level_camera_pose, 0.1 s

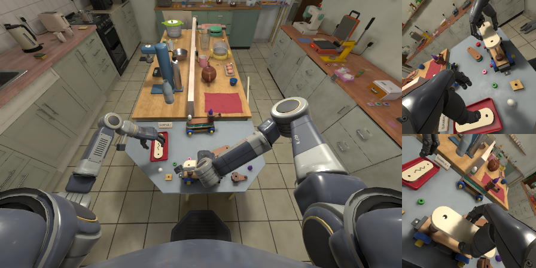R 6 632 260, 0 100 0, -1 0 100, 49, tips 16 15 124, 24 79 125, 7 79 125, -10 43 56, -22 42 51. L -243 610 358, 0 100 0, -96 0 -28, 61, tips 15 -9 124, 24 -84 125, 6 -85 125, -10 -40 66, -22 -39 59. Base. Head 0 54. Camera 794, 0 82 58, 100 0 0
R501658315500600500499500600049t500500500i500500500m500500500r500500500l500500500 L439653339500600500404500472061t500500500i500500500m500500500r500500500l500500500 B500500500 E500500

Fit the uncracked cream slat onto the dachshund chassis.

R501662315500600500499500600035t502529493i498484497m499485496
